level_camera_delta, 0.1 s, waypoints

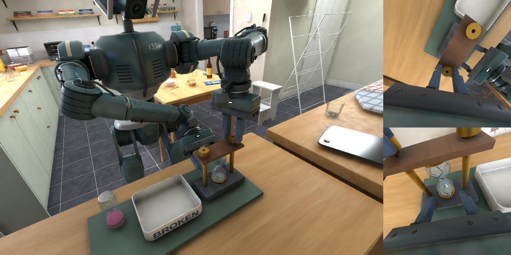R 37 391 431, 42 55 -72, -86 0 -51, 60. L 93 276 428, 0 100 0, -73 0 68, 26. Base. Camera 437, -3 49 87, 100 7 0

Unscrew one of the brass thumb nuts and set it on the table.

R499507501502500502500 L500500499501502500510 B500500500
